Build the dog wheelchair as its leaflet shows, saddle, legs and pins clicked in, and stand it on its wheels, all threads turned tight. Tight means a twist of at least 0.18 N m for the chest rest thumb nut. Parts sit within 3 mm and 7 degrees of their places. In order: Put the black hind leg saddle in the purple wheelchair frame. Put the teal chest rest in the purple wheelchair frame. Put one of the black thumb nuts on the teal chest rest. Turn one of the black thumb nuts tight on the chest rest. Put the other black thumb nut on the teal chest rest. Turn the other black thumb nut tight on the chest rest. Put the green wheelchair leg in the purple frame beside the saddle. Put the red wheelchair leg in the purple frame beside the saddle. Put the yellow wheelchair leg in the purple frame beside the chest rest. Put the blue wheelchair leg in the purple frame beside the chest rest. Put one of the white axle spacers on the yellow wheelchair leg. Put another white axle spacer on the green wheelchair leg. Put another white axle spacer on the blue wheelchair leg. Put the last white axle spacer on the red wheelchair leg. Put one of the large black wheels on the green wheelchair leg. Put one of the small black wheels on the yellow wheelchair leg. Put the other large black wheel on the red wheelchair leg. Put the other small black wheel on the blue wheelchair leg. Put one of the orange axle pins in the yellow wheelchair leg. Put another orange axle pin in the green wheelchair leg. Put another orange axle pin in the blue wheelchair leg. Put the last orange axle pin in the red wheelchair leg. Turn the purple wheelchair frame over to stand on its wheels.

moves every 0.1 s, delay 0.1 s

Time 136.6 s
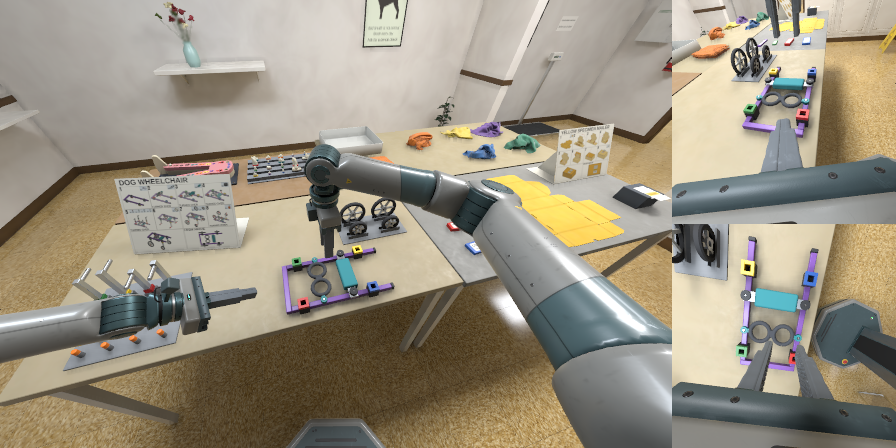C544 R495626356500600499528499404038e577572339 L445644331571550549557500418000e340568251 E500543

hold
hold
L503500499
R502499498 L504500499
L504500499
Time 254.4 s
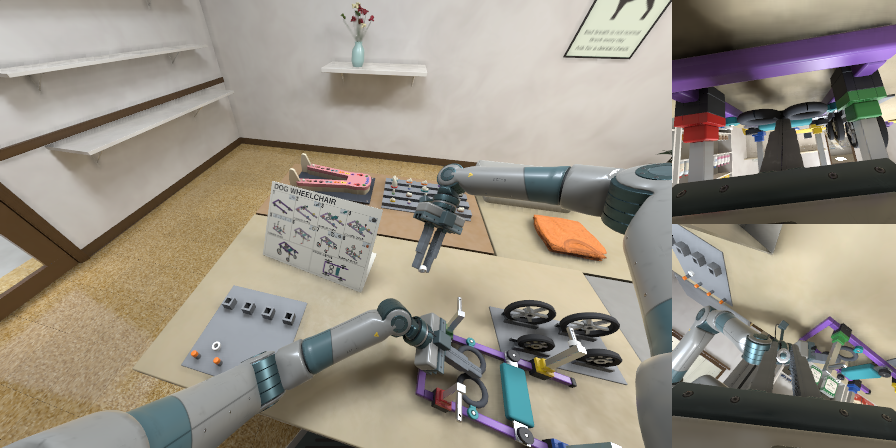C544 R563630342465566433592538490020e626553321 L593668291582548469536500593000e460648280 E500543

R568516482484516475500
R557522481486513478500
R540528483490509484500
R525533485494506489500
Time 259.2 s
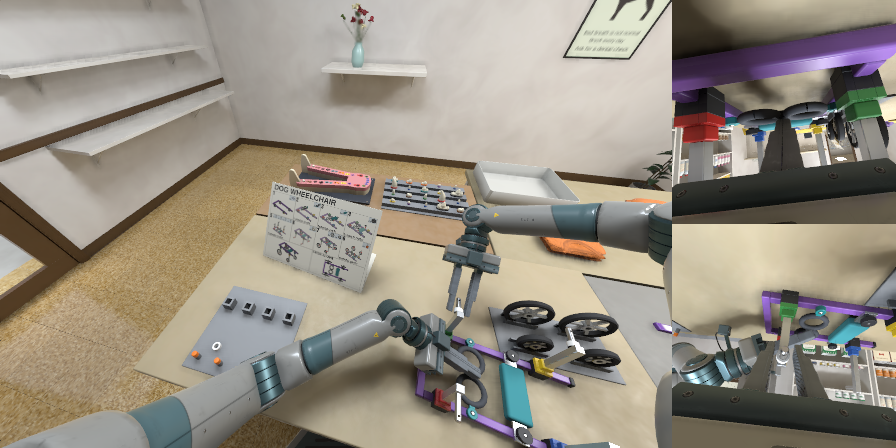C544 R584648321472562426593500464030e639559309 L592668291582548469536500593000e459649280 E500543

R499494500
R499486500
R497475501
R492464502
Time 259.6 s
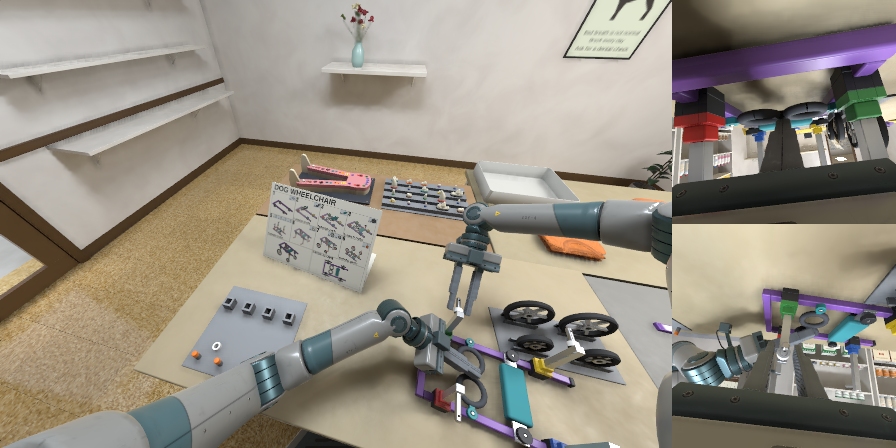C544 R584645321472562427593500464030e640559309 L592668291582548469536500593000e459649279 E500543

R481459506500502500505
R466460513501504499500
R450464519501506499500
R437469523501508499500e474485525
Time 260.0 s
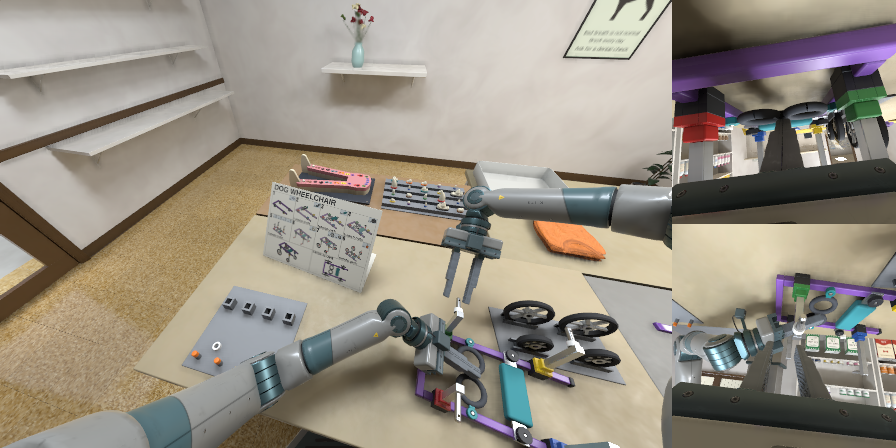C544 R576633324470563428592500461035e640553309 L592668291582548469536500593000e459649280 E500543

R429473523501509499500e469486528
R425478520501509499500e466488529
R423483515501509500500
R421488509501510500500
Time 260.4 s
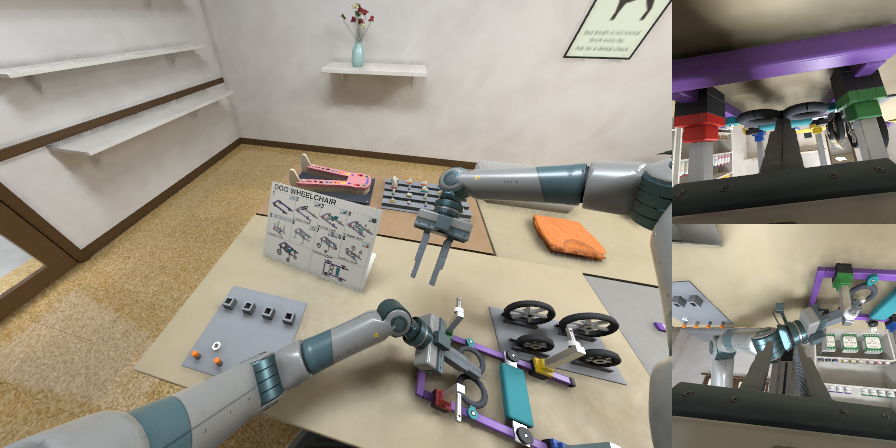C544 R553624331464564432588499453035e630547317 L592668291582548469536500593000e460649279 E500543

R419493503501510500500
R417497499501510500500
R416499496501510500500e460498524
R416501495501510500500
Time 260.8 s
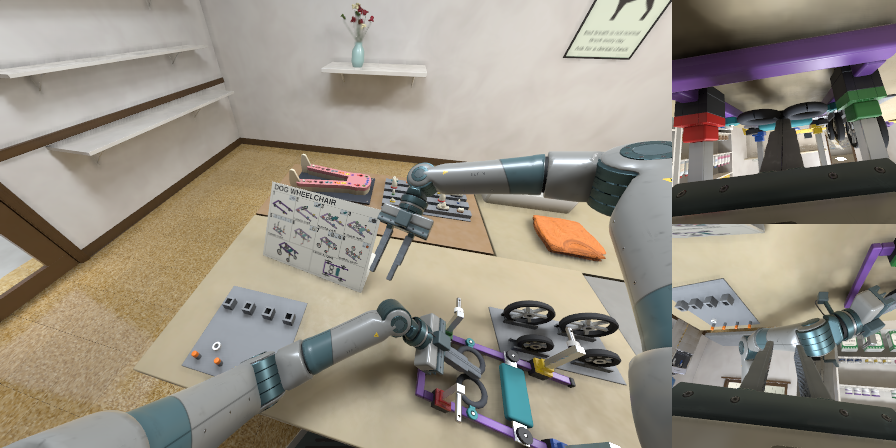C544 R526622332458565437583499444035e619546326 L592668291582548469536500593000e460649280 E500543

R418505494501510500500
R420510492501510501500
R423517490501510501500
R425524488501510501500
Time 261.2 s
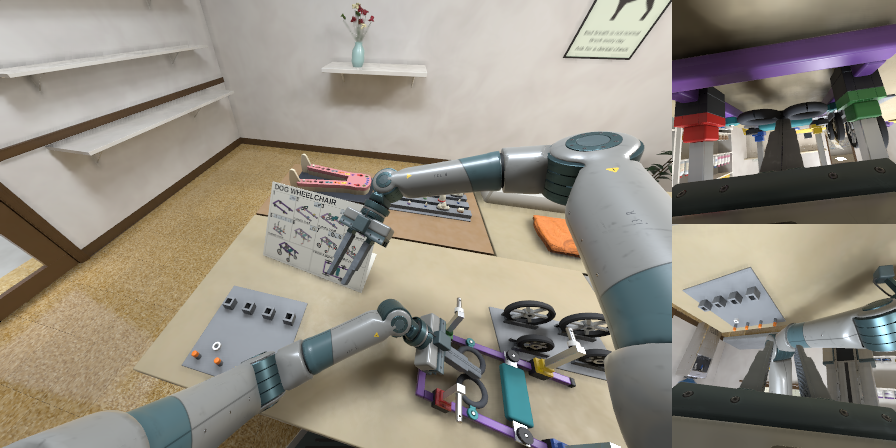C544 R499624330452565442576499435035e604546333 L593668291582548469536500593000e460649279 E500543

R427531485501510500500
R429537483501510500500
R430540482501510501500
R431542482501510501500
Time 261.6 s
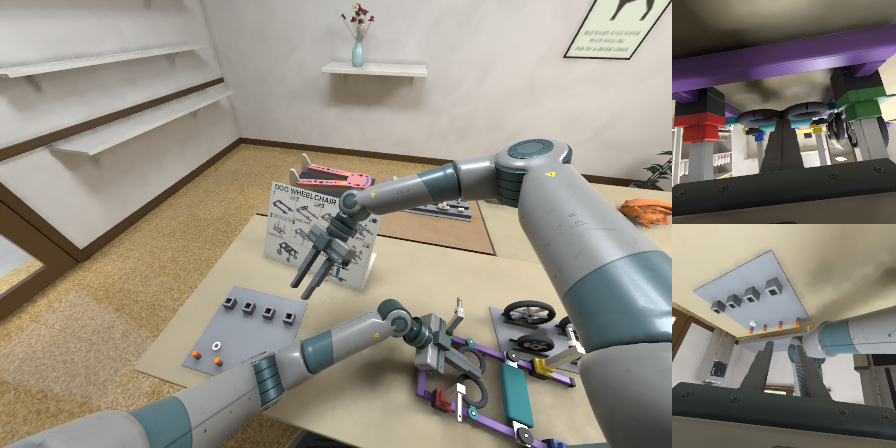C544 R475634324446566448569499427035e587551339 L593668291582548469536500593000e460648279 E500543

R431542482501511501500
R431543483501511501500
R431543482501510501500
R432543483501510501500
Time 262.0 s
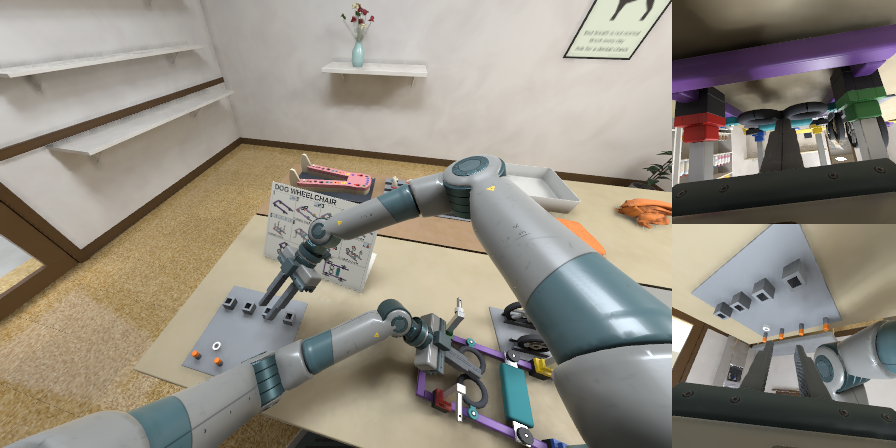C544 R451648318439565454560499420035e568560341 L593668291582548469536500593000e460648279 E500543

R434542482500509501500
R437541482500509501500
R445537483501507501500
R457530485501505501500
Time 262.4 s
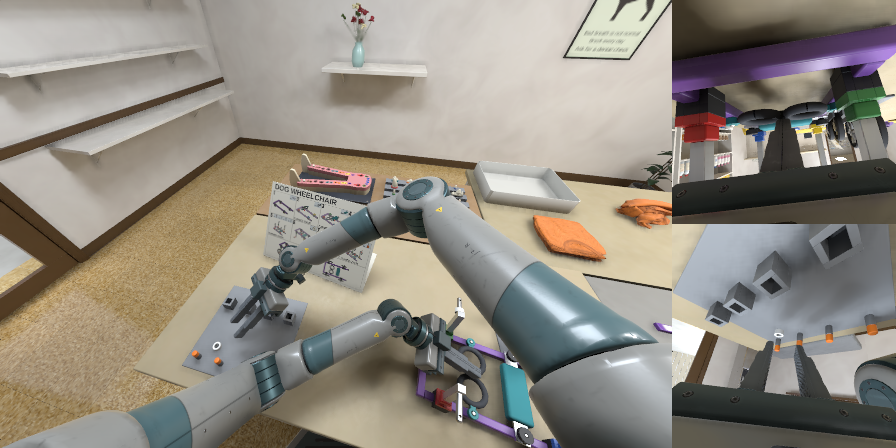C544 R429662312435564460552499414035e547571339 L593668291582548469536500593000e461648279 E500543

R473521490
R487511494
R496504498501501500500
hold
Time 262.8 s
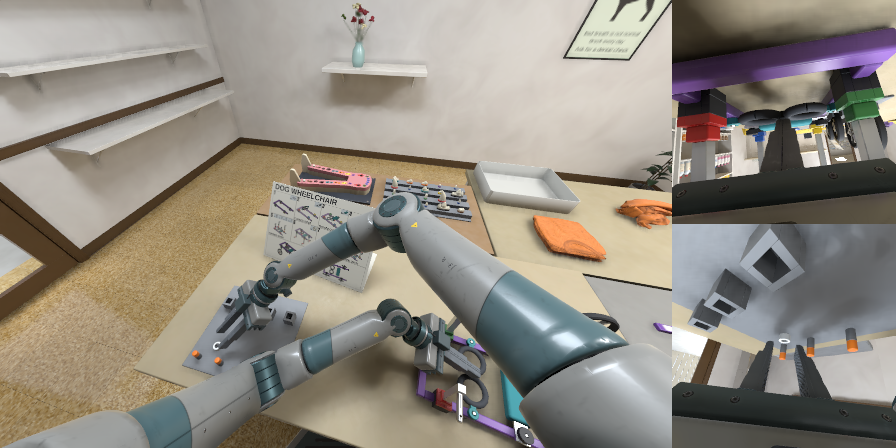C544 R420669308433564462549500413035e536578335 L593668291582548469536500593000e461648280 E500543

hold
hold
hold
hold
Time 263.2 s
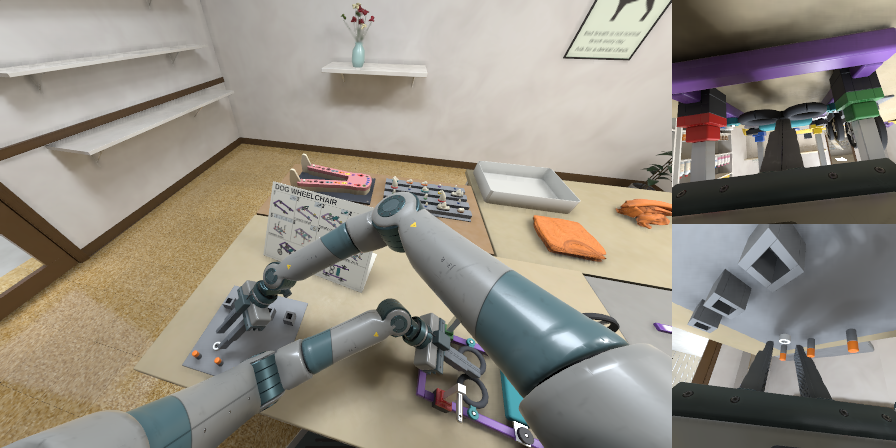C544 R420669308433564463549500413035e536578335 L593668291582549469536500593000e460648280 E500543

R503500499
hold
hold
hold
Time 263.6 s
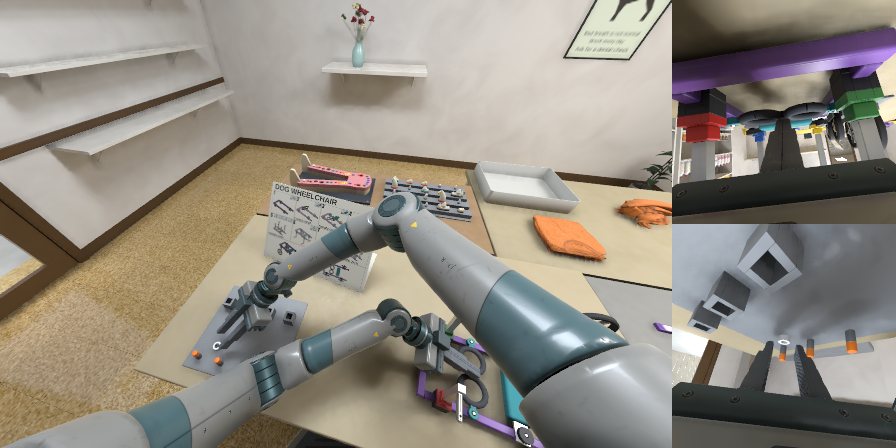C544 R421669308433565463549500413035e536578335 L593668291582549469536500593000e460648280 E500543

hold
R502499500
R502498500
R502498500
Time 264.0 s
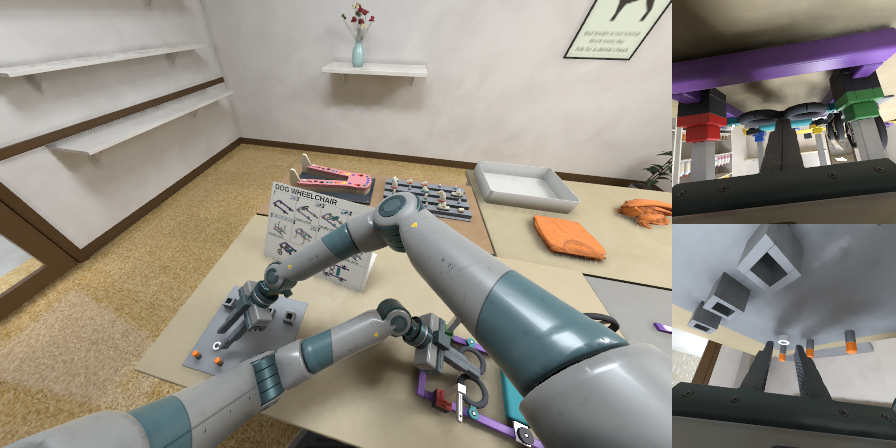C544 R421669309433565463549500413035e536578335 L593668291582549469536500593000e460648280 E500543

hold
R501499500
hold
hold
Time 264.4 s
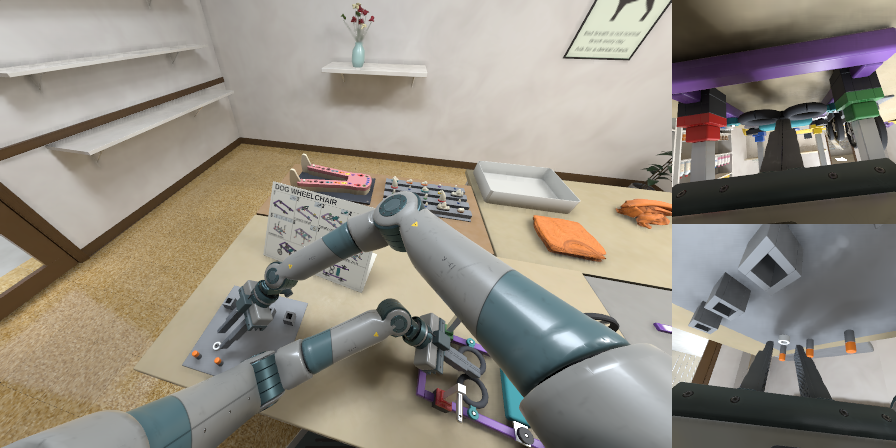C544 R421669309433565463549500413035e537578335 L593668291582549469536500593000e460648280 E500543

hold
hold
hold
hold
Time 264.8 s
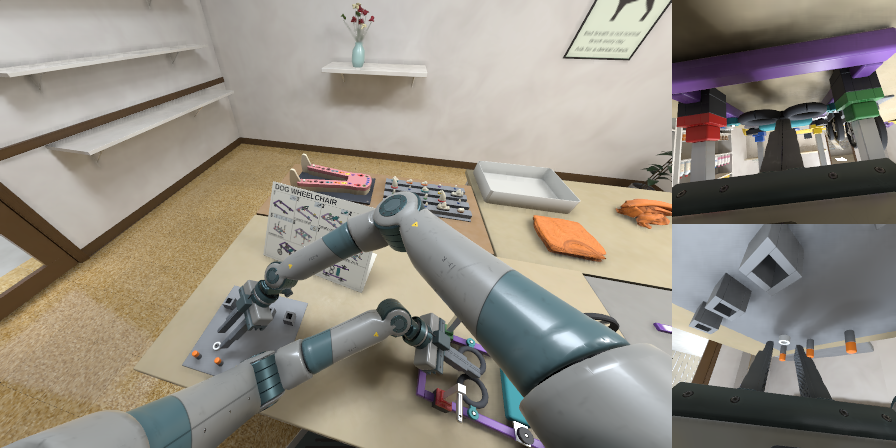C544 R421669309433564463549500413035e537578335 L593668291582549469536500593000e460648280 E500543

R501498499
hold
hold
R501499499
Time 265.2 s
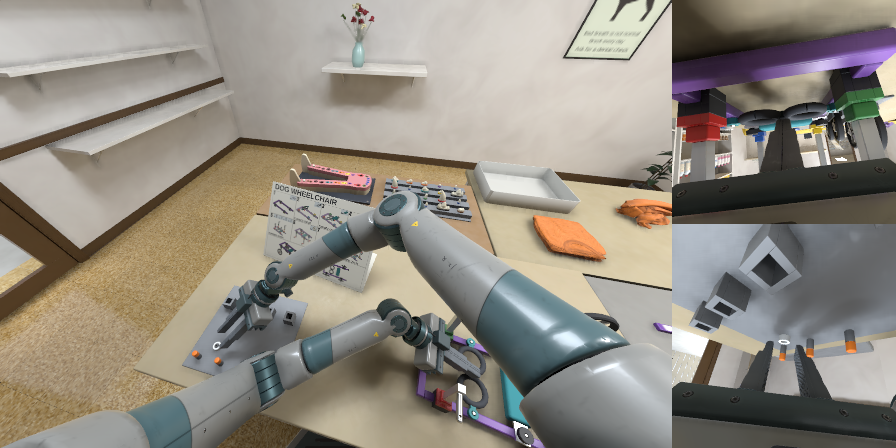C544 R421669309433564463549500413035e537578335 L593668291582549469536500593000e460648280 E500543

hold
hold
R497502497499500501500
R493505495
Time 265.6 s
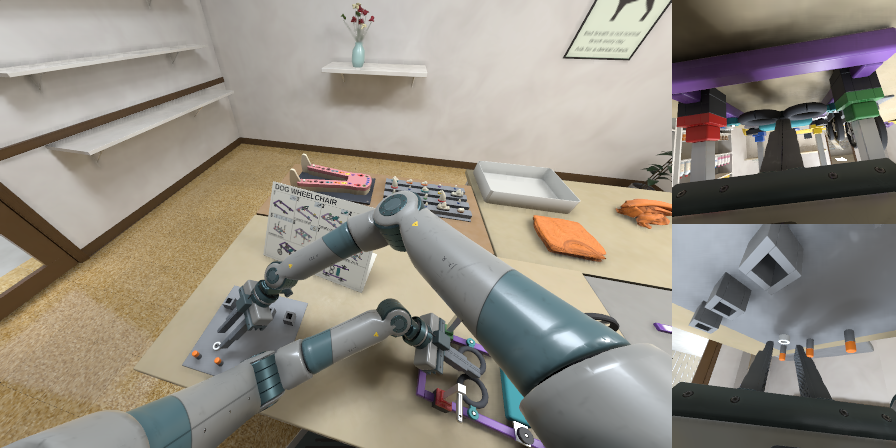C544 R421669309433564463549500413035e537578335 L593668291582549469536500593000e460648280 E500543

R486511491
R482514490
R483514490
R488510492
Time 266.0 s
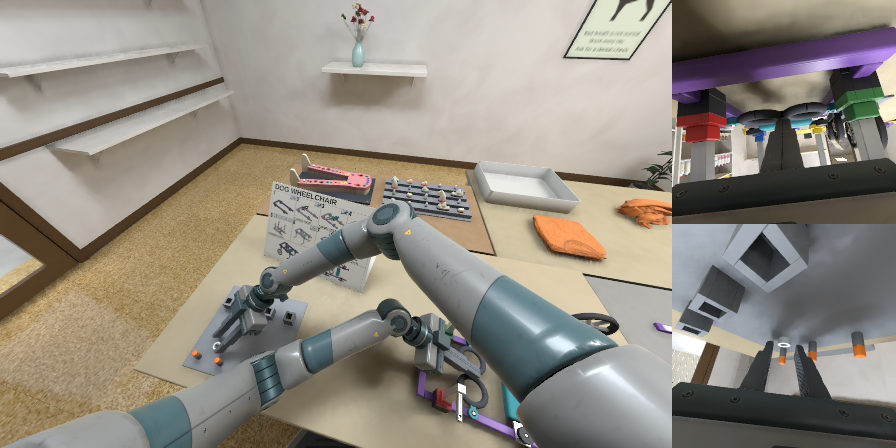C544 R416674306433564462549499413035e532583332 L593668291582549469536500593000e460648280 E500543

R494505495
hold
hold
hold
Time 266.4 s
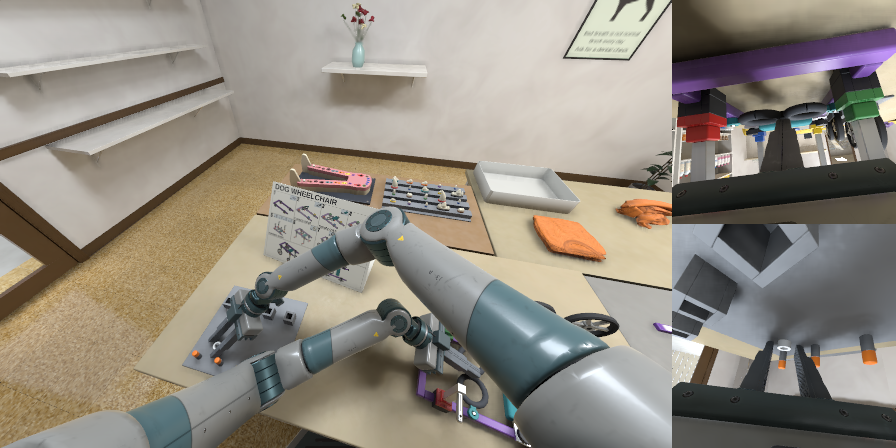C544 R414675305433564462549500413035e530585331 L593668291582549469536500593000e461648280 E500543

R501499500500500500465
hold
hold
hold
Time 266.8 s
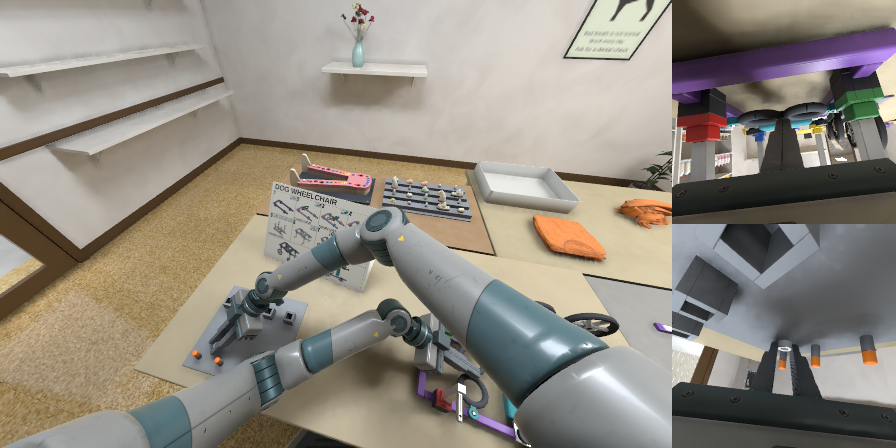C544 R414675305433564462549499413020e530585331 L593668291582549469536500593000e460648280 E500543

R501498499
R501490499
R504481500
R513471502
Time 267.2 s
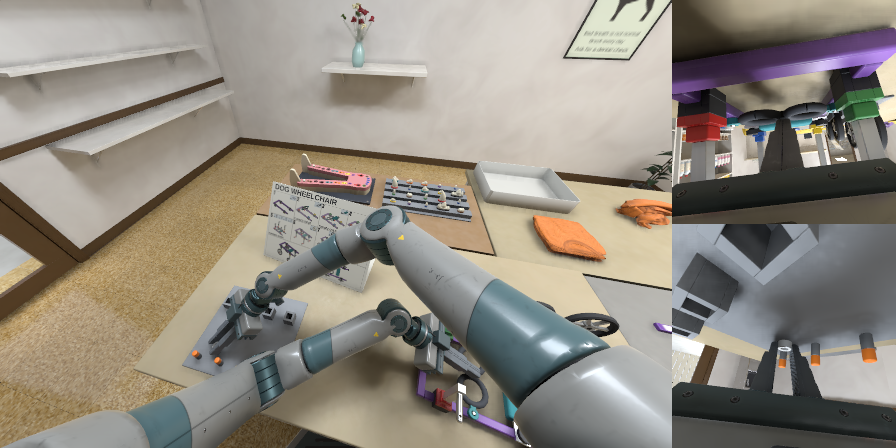C544 R414674305433564462548500413020e530584331 L593668291582549469536500593000e460648280 E500543

R526466505
R544467510
R560471513
R572476516
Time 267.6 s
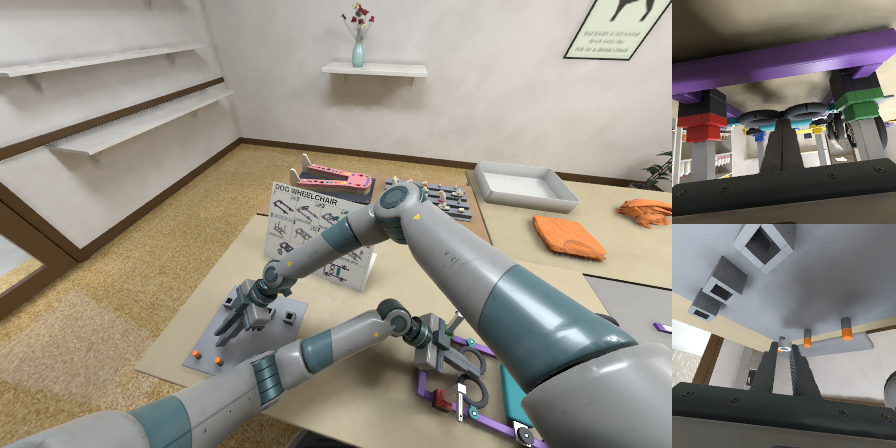C544 R424663307433564463548500412020e537573336 L593668291582549469536500593000e461648280 E500543

R578478517
R580479518e581486505
R580480517e584489499
R580480517e585491493
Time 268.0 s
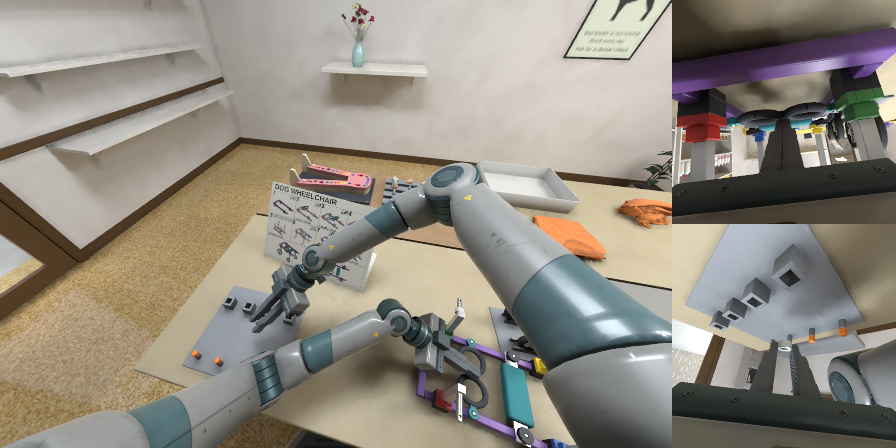C544 R452655315432564463548500412020e568563341 L592668291582549469536500593000e460648280 E500543

R580480518
R580480518
R579481518
R579481518
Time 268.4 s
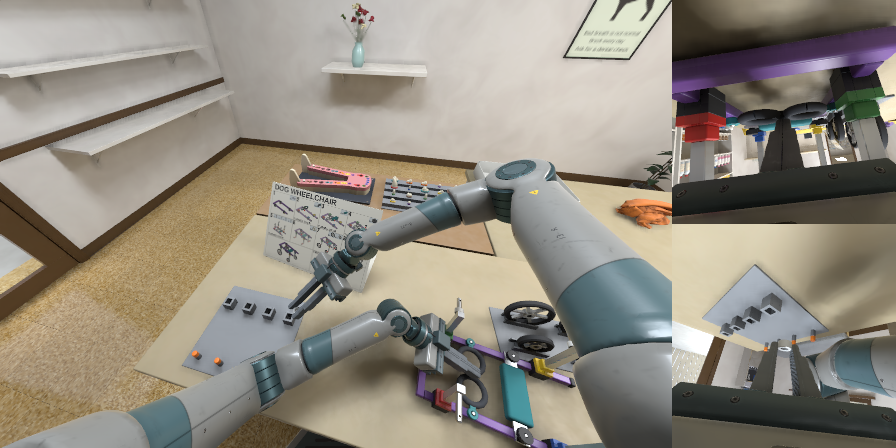C544 R476650321432564463548500412020e588561338 L592668291582548469536500593000e460648280 E500543

R579481518
R579480518
R579481518
R579480519
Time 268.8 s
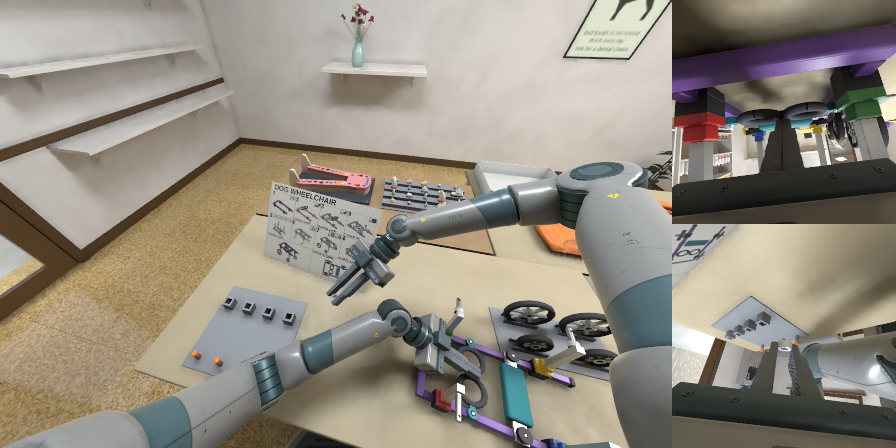C544 R502643328432564463548500412020e613557329 L593668291582548469536500593000e460649280 E500543

R579481519
R579481518
R579481518
R579480518
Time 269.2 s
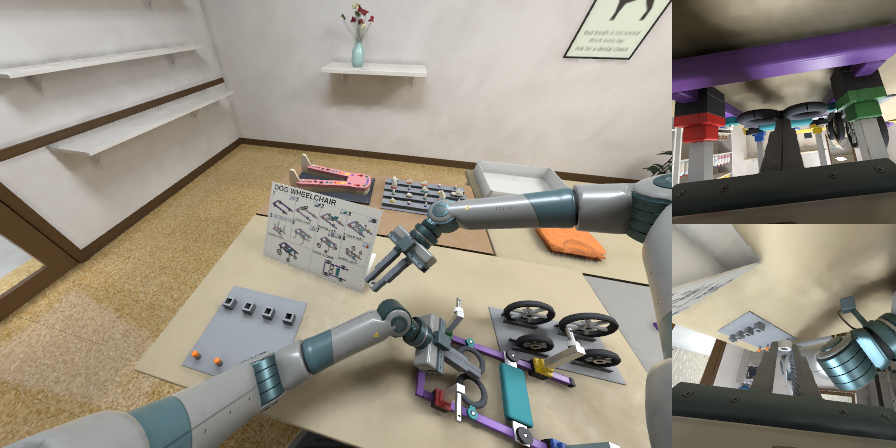C544 R528637335432563463548500412020e632554317 L592668291582548469536500593000e460649280 E500543

R577481518
R567483516
R552487512
R531492507
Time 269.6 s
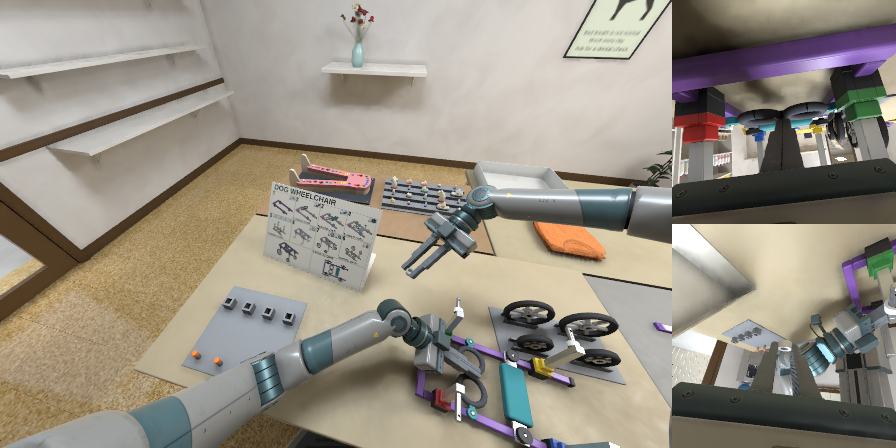C544 R553630342432563463548500412020e643552305 L592668291582548469536500593000e459649280 E500543

R515496503
R504499501
hold
hold
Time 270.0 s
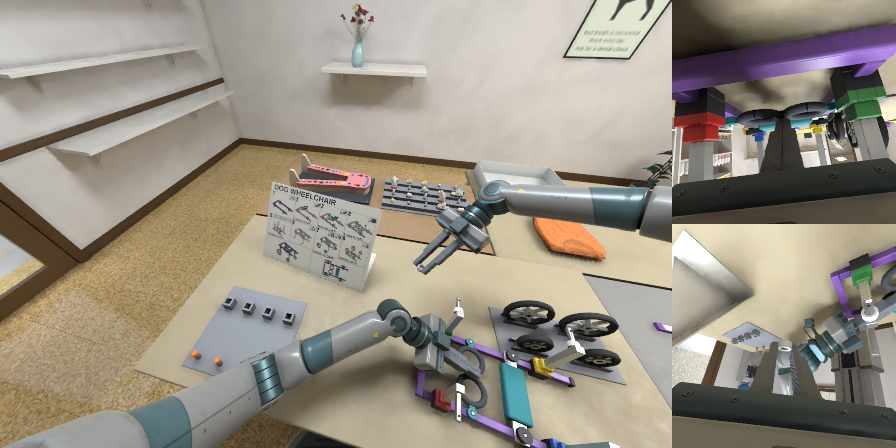C544 R559629343433564462549500413020e645551303 L592668291582548469536500593000e459649280 E500543

hold
hold
hold
R498499499
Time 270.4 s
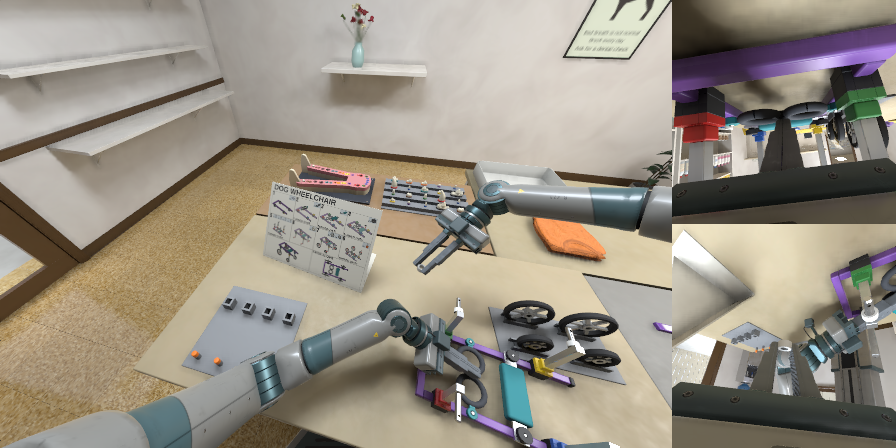C544 R559629343433564462549500413020e645551303 L592668291582548469536500593000e459649280 E500543

hold
hold
hold
hold
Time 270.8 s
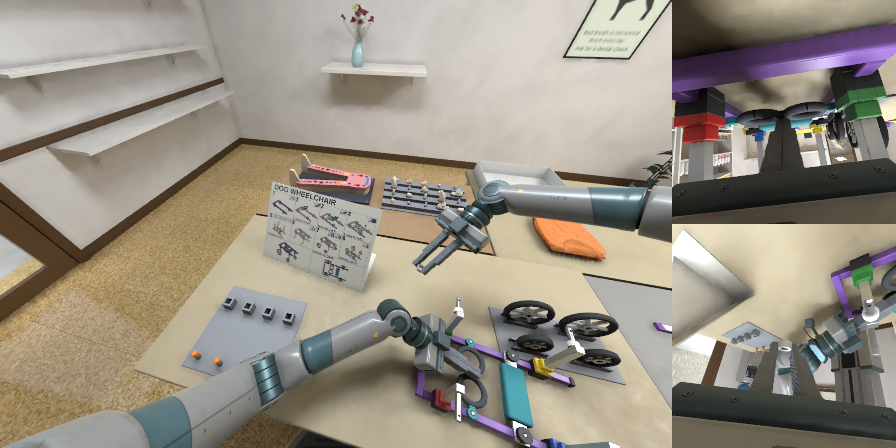C544 R558629343433564462549500413020e645551303 L592668291582548469536500593000e459649280 E500543

hold
L497505501
L497505502 B499500499
L496505504 B498500498
L495505505 B497500497
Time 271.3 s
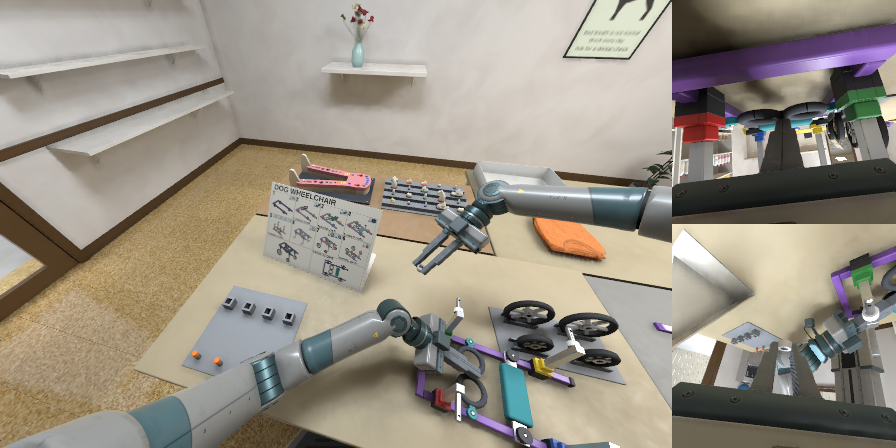C544 R558629343433564462549500413020e645551303 L592668291582548469536500593000e459649280 E500543

L494505507501499502500 B496499496
R499499499 L494505509 B495499495
L493505510500498502500 B495499495
L493505511500498502500 B494499494
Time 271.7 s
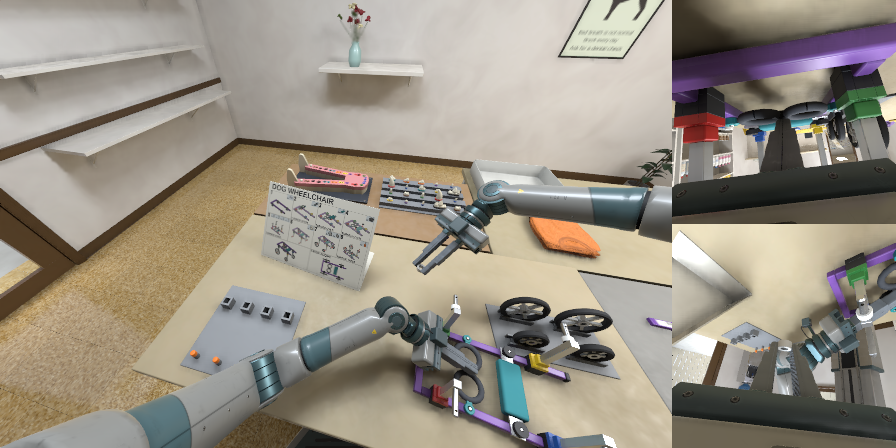C544 R558629343433564462549500413020e645551302 L591668294582549470535499594000e458648281 E500543

L491505513500498502500 B493499492
L491505515501498502500 B492499491
L490505516501498502500 B491499491
L489505518500497502500 B490498490
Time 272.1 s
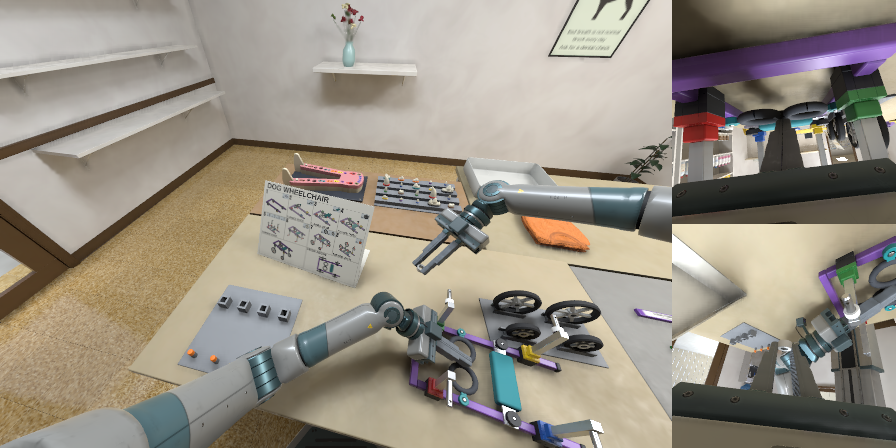C544 R558629343433564462549500413020e646551302 L589668299583549472533499595000e457647282 E500543

L488505519500497502500 B489498489
L488505520500497502500e495498505 B489498489
L487505521e495498505 B488498488
L486505522500497501500e494498505 B487498487
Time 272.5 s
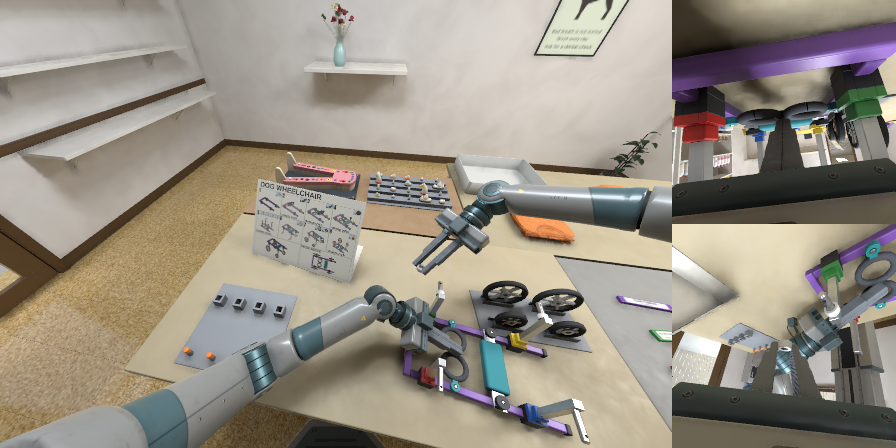C544 R558629343433564462549500413020e645551303 L586668305583549474530500595000e454647284 E500543

L485505523500497501500 B486498486
L485505524500496502500 B486498486
L484505525500497502500 B486498485
L483505525500497502500 B485498485
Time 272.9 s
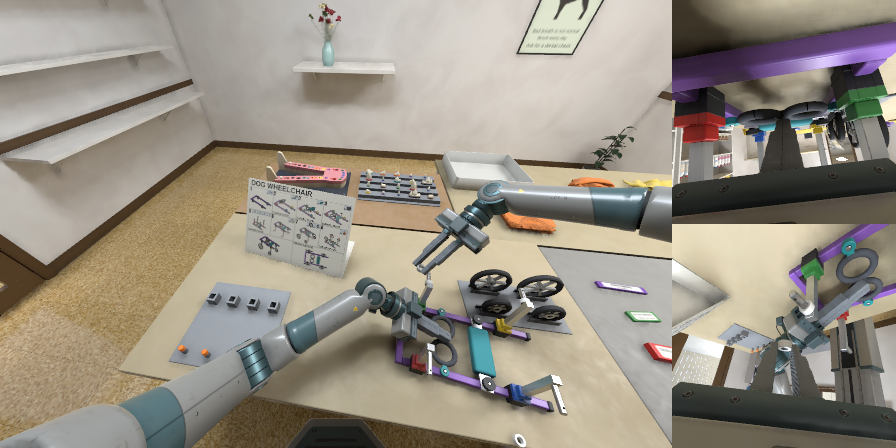C544 R558629343433564462549500413020e646551302 L581668314584549478526499597000e451646286 E500543

L482505526500496501500 B484498484
L481505527500496502500 B484498484
L480505527500496502500 B484498483
L479505529500496502500 B484498483
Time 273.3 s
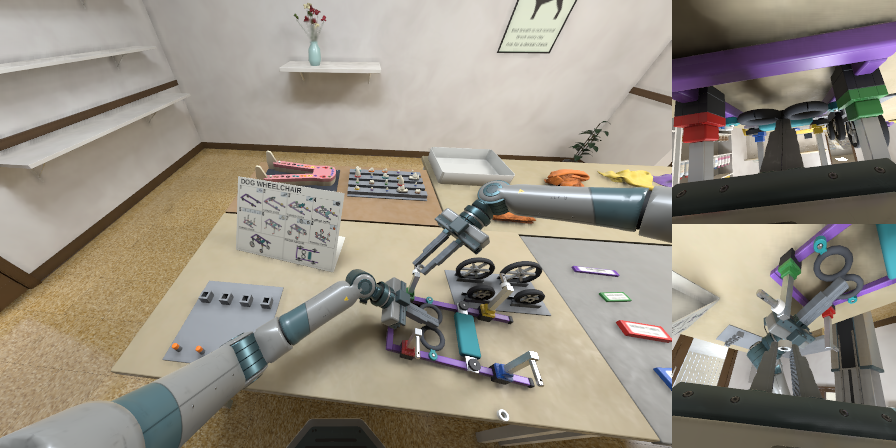C544 R558629343433564462549500413020e646551302 L575668323585549481522499598000e447645288 E500543

L477505532500496502500 B483497483
L477505532500496502500 B483497483
L476505532500495502500 B483498483
L475505531500495502500e490496505 B482498482
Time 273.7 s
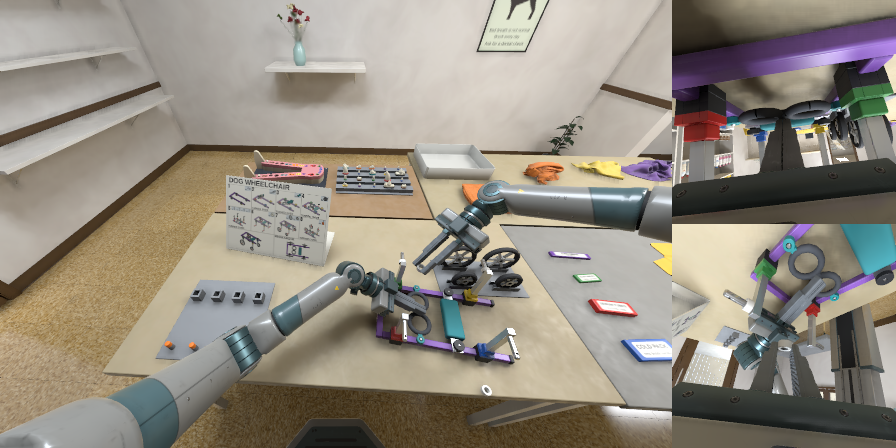C544 R558629343433564462549500413020e646551301 L567668335586549486517500599000e442642292 E500543

L474505531500495501500 B482497482
L474505531500495502500 B482497482
L475505531500495502500 B483498482
L474505531500495502500 B482498482
